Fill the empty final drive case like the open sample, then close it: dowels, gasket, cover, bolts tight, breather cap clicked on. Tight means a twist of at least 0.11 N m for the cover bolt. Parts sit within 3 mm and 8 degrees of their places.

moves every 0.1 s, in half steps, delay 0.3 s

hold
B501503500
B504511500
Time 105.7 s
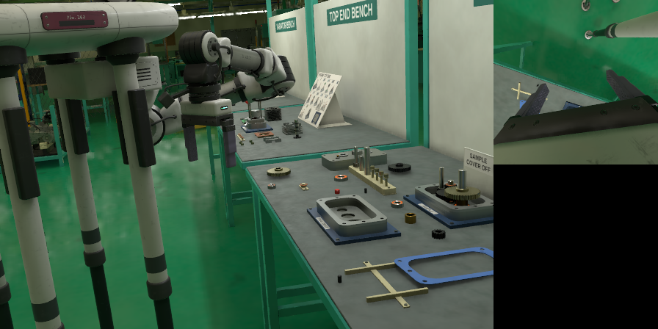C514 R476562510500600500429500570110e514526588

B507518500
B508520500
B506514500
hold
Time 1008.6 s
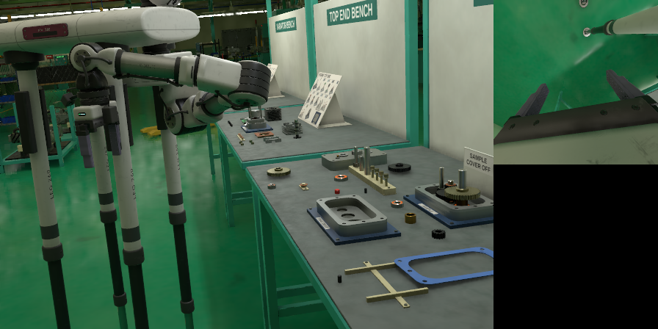C514 R411562538500600500525500597110e498526544

B486504500
B479507500
B481506500
B490503500
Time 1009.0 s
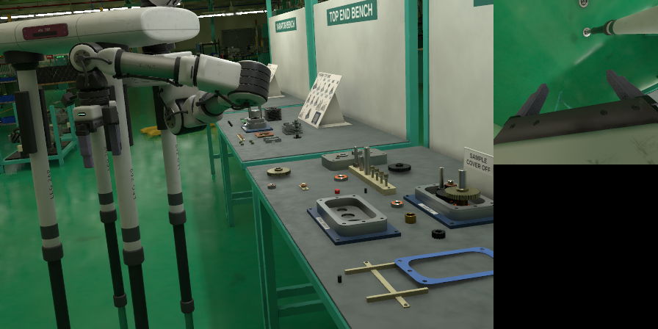C514 R410562539500600500525500597110e496526545

hold
hold
hold
hold
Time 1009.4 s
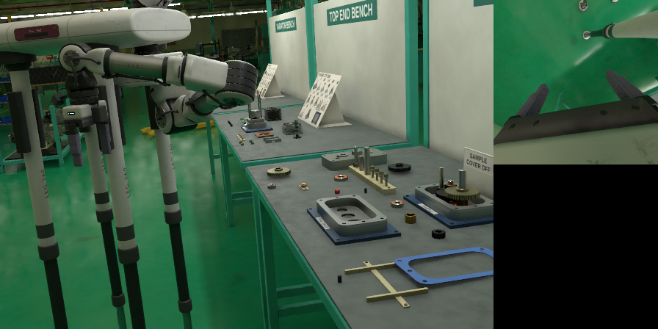C514 R403562543501600500525500597110e491526548

hold
hold
B500496500
B499489500
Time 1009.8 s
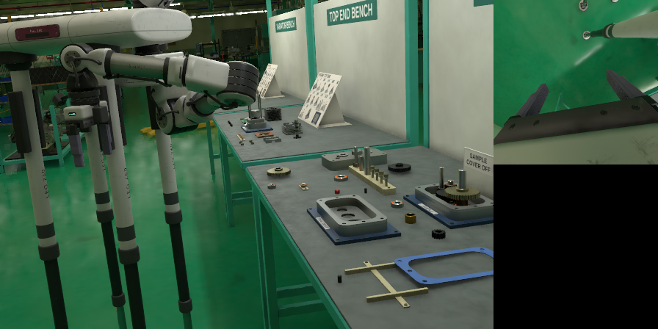C514 R404562542500600500525500597110e491526548

B499482500
B499481500
B499487500
hold
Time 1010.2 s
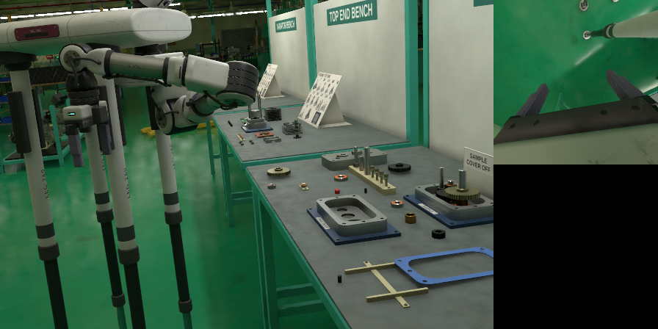C514 R403562540500600500525500597110e490526544

hold
hold
hold
hold
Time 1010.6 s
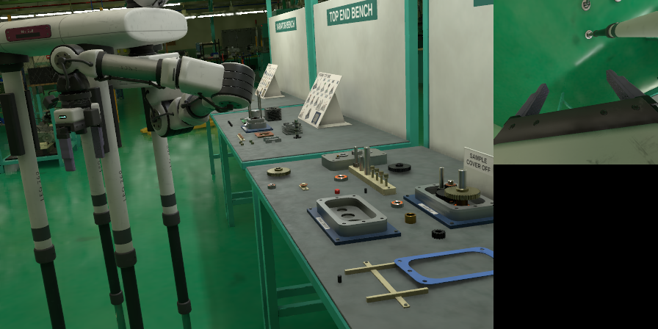C514 R401562535500600500525500597110e489526541

hold
B501500500
B507497500
B517494500
B522492500
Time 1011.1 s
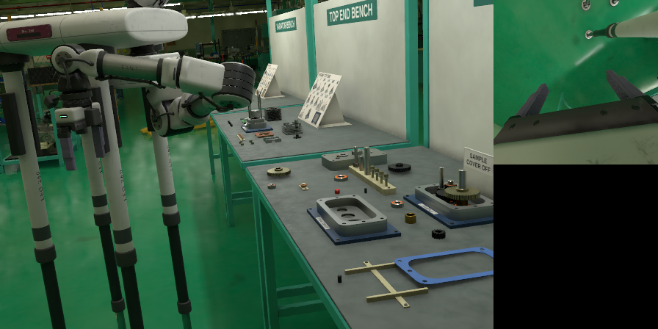C514 R402562536500600500525500597110e489526541

B516494500
hold
hold
hold
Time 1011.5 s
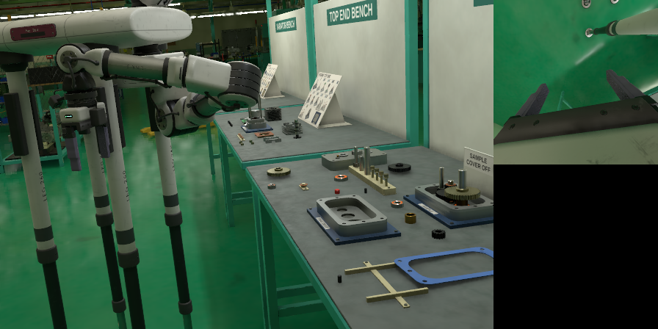C514 R408562531500600500525500597110e495526536

hold
hold
hold
hold
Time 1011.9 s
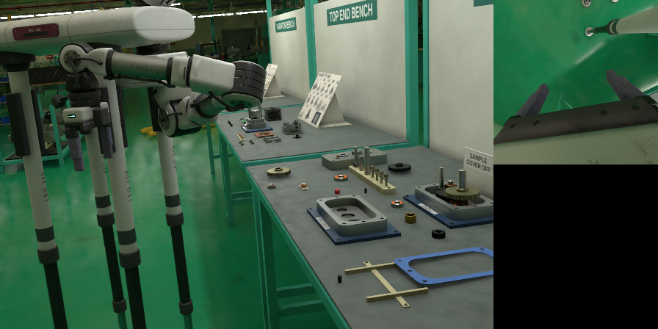C514 R408562531500600500525500597110e495526537

hold
B499501500
B492504500
B483508500
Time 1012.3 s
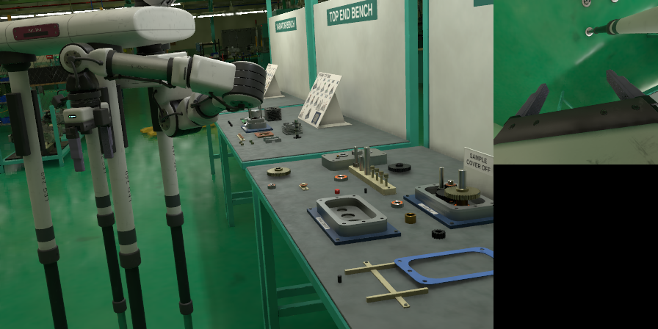C514 R408562531500600500525500597110e495526537

B479509500
B486506500
hold
hold
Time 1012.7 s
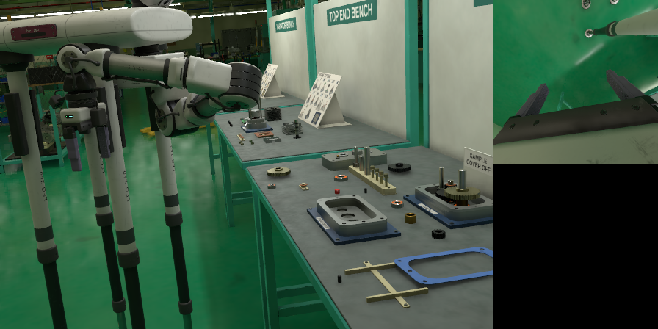C514 R404562534500600500525500597110e492526539

hold
hold
hold
hold
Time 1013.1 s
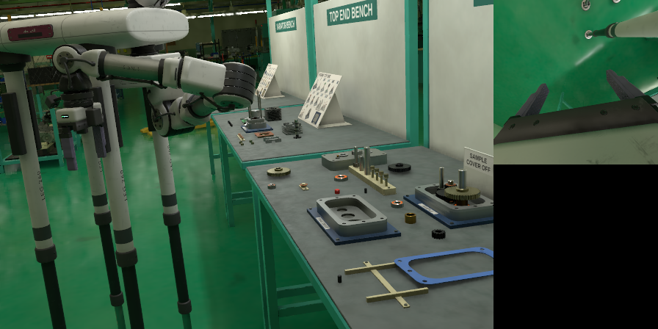C514 R402562536500600500525500597110e489526541

hold
hold
B500501500
B500507500
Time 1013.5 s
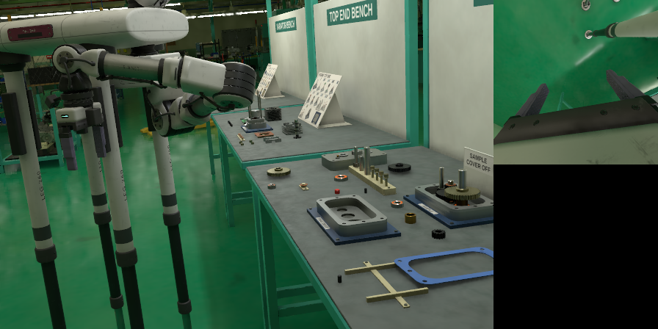C514 R402562536500600500525500597110e489526541

B501515500
B501520500
B501518500
hold
hold
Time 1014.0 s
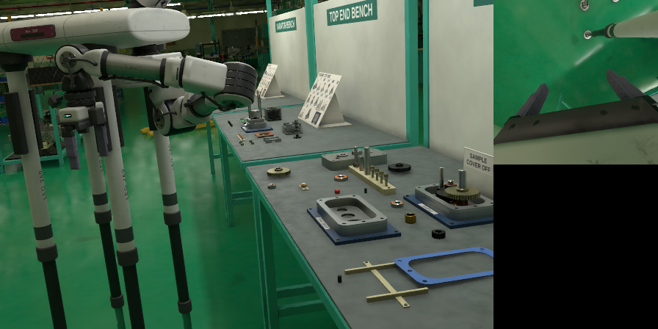C514 R404562541500600500525500597110e491526546

hold
hold
B499493500
B499484500
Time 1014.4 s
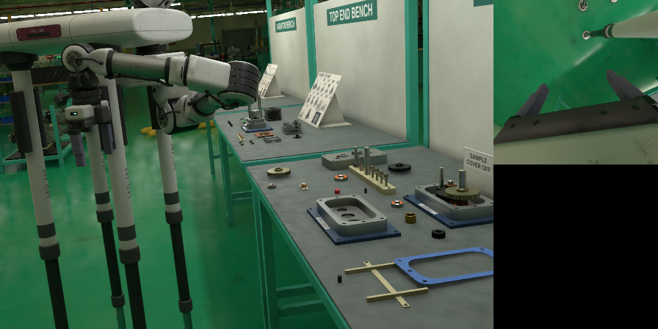C514 R404562543500600500525500597110e492526548

B498479500
B499482500
hold
hold
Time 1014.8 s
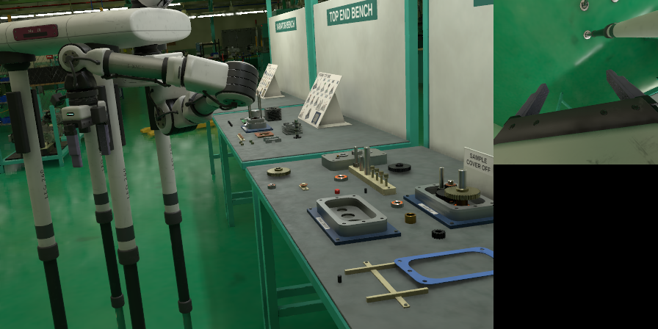C514 R402562538500600500525500597110e490526543

hold
hold
hold
hold
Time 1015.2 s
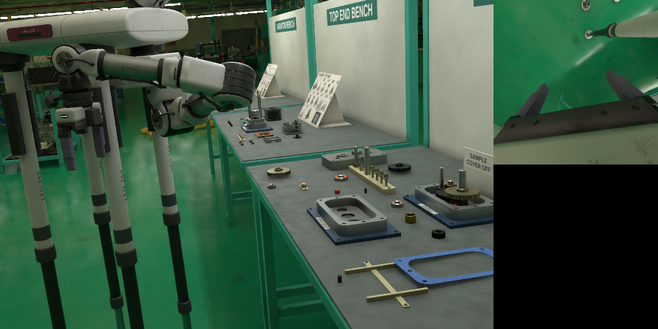C514 R402562536500600500525500597110e489526541

hold
B498502500
B493509500
B489516500
B488517500
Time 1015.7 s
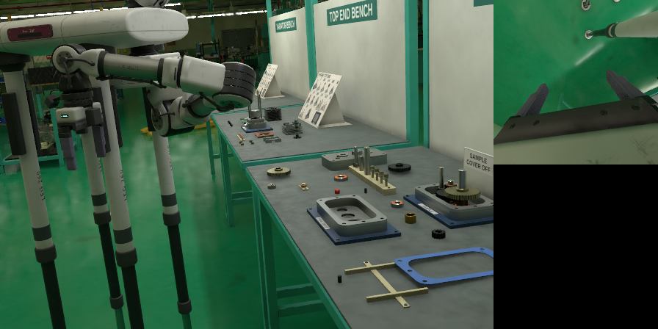C514 R402562536500600500525500597110e489526541

B492510500
hold
hold
hold
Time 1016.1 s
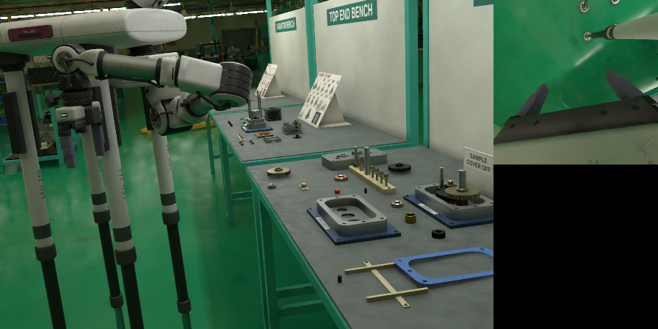C514 R399562543500600500525500597110e486526549

hold
hold
hold
B502499500
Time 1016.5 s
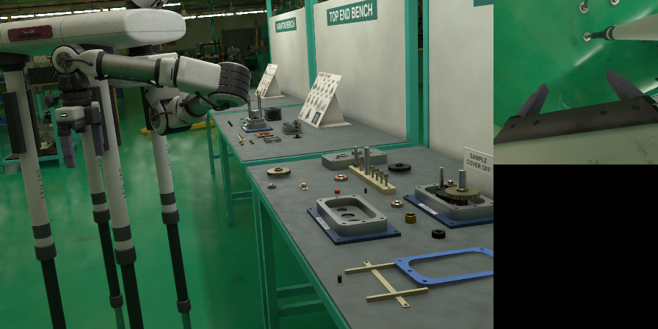C514 R399562543500600500525500597110e486526548

B510496500
B519492500
B522491500
B514495500
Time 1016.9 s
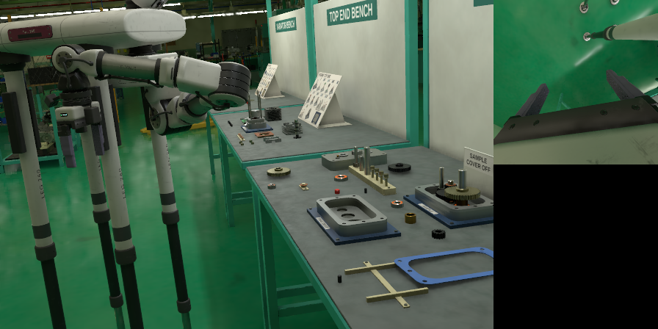C514 R399562543500600500525500597110e487526548

hold
hold
hold
hold
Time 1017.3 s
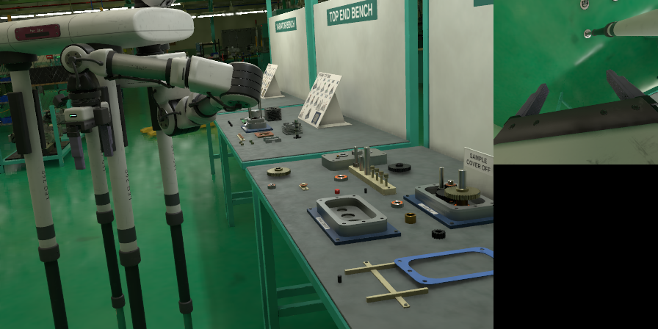C514 R407562537500600500525500597110e493526543

hold
hold
hold
hold
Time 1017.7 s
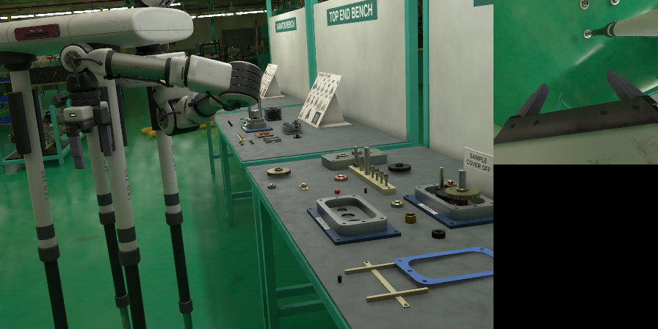C514 R406562538500600500525500597110e493526543

B502499500
B511496500
B521492500
B523490500
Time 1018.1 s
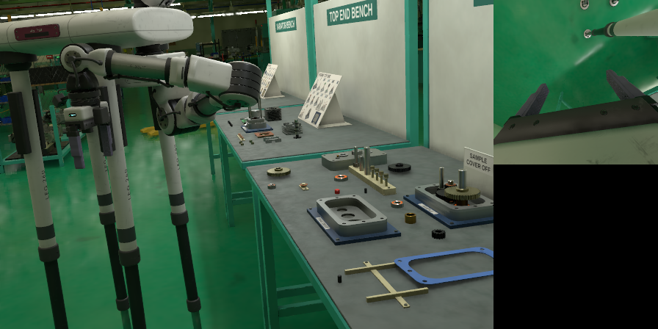C514 R406562538500600500525500597110e493526543

B515493500
hold
hold
hold
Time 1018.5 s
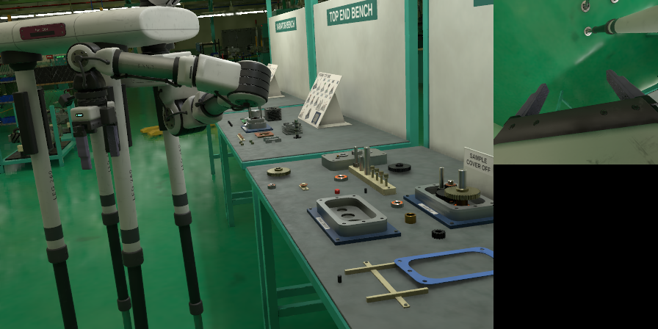C514 R412562533500600500525500597110e499526539

hold
hold
hold
hold
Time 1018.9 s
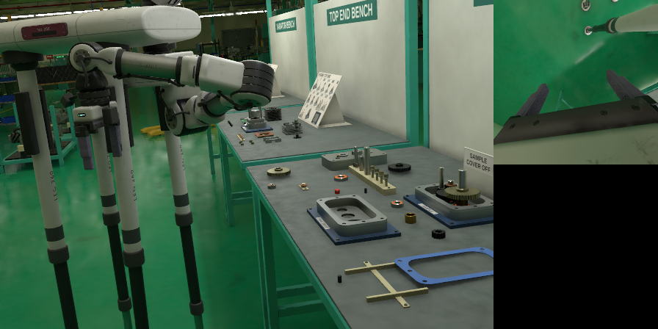C514 R413562533500600500525500597110e500526538

hold
B498501500
B491504500
B482507500
B479508500
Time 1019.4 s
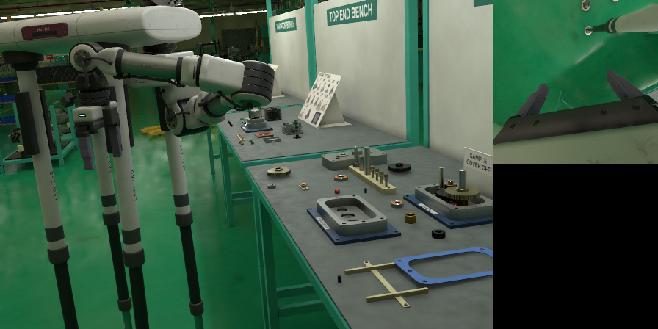C514 R413562533500600500525500597110e500526538

B486505500
hold
hold
hold
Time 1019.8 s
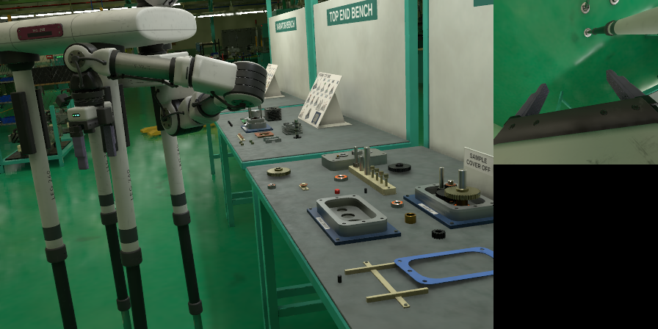C514 R407562537500600500525500597110e495526542

hold
hold
hold
hold
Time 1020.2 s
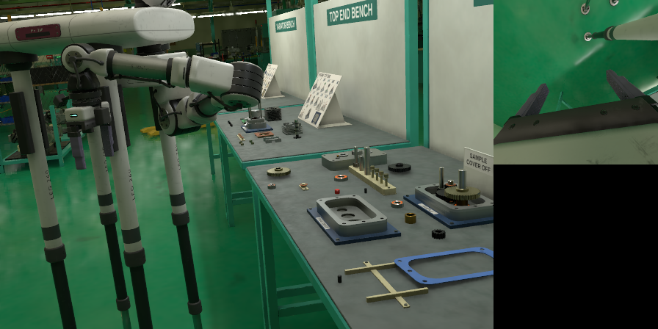C514 R406562537500600500525500597110e494526543

B505497500
B515492500
B521488500
B517490500
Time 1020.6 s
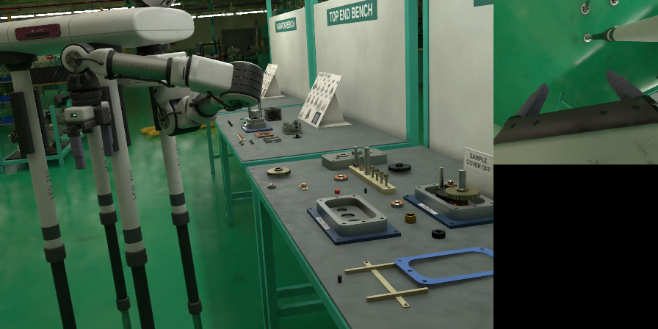C514 R406562537500600500525500597110e494526542

hold
hold
hold
hold
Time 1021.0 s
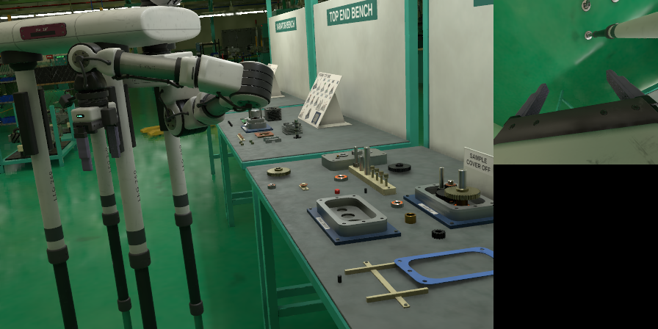C514 R413562531500600500525500597110e500526537

hold
hold
hold
hold
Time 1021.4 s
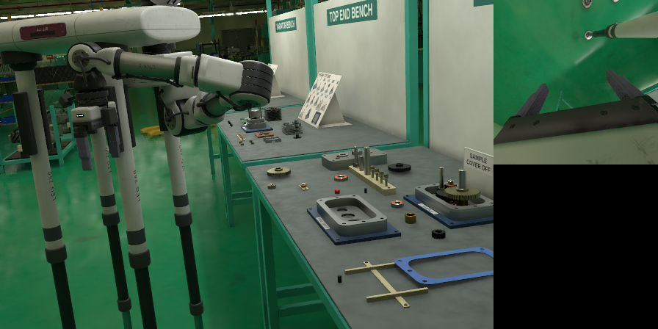C514 R412562532500600500525500597110e499526537

hold
B494504500
B484510500
B479514500
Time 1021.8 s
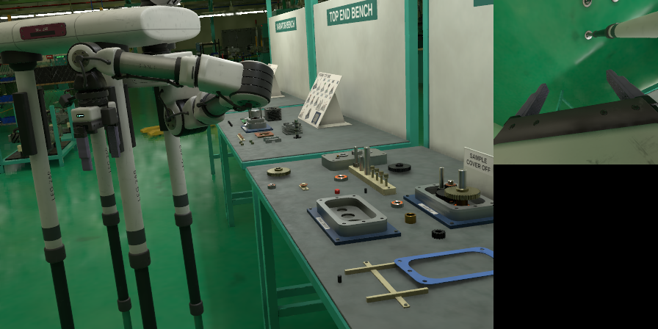C514 R412562532500600500525500597110e499526537

B483512500
hold
hold
hold
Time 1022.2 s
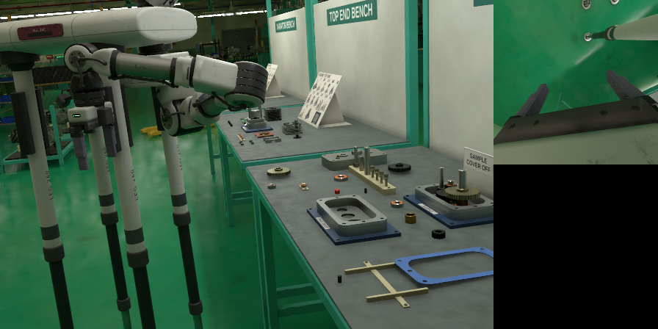C514 R408562536500600500525500597110e495526542

hold
hold
hold
hold
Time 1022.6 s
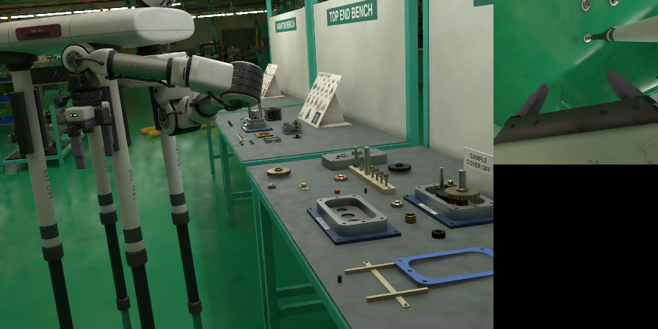C514 R406562538500600500525500597110e494526544

hold
hold
B506497500
B515492500
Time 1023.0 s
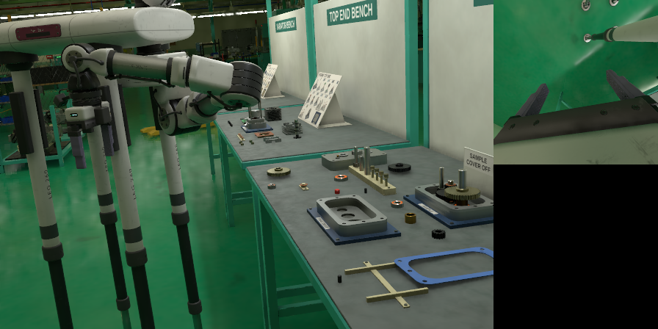C514 R406562538500600500525500597110e494526544

B521490500
B517492500
hold
hold
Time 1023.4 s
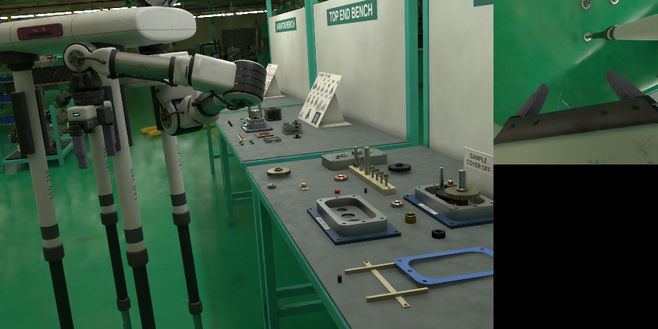C514 R409562535500600500525500597110e496526541

hold
hold
hold
hold
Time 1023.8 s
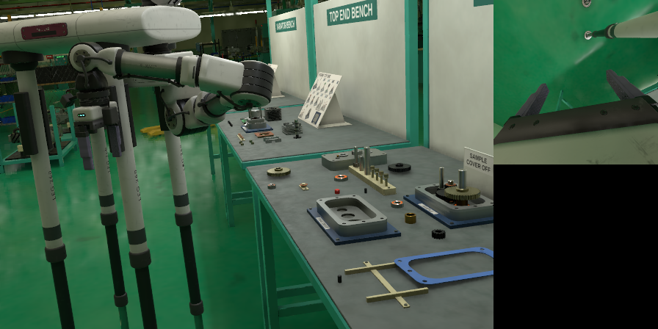C514 R412562533500600500525500597110e499526538

hold
B497500500
B486501500
B475501500
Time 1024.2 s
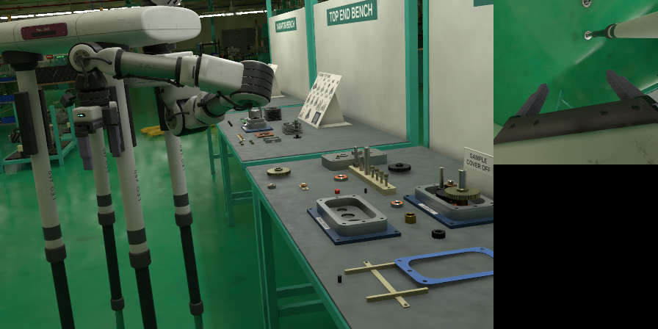C514 R412562533500600500525500597110e499526538

B471501500
B480501500
hold
hold
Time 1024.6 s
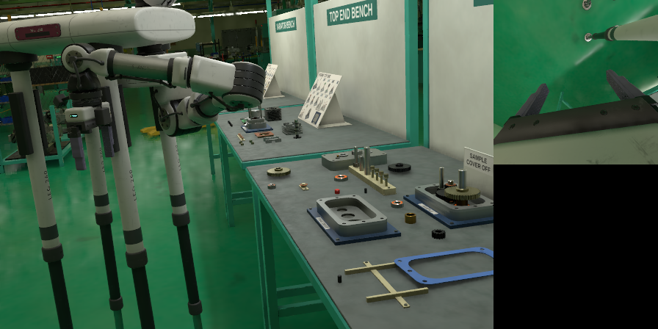C514 R403562536500600500525500597110e491526541

hold
hold
hold
hold
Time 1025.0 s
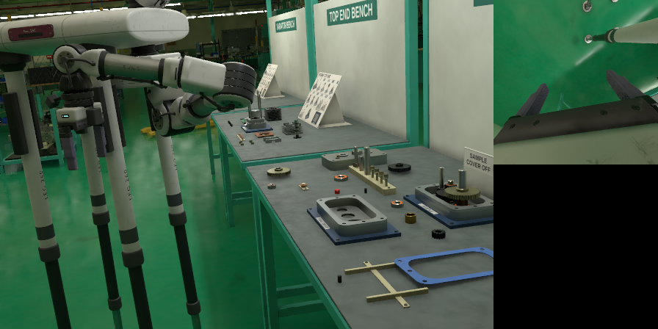C514 R403562536500600500525500597110e490526542

hold
hold
B501500500
B507496500
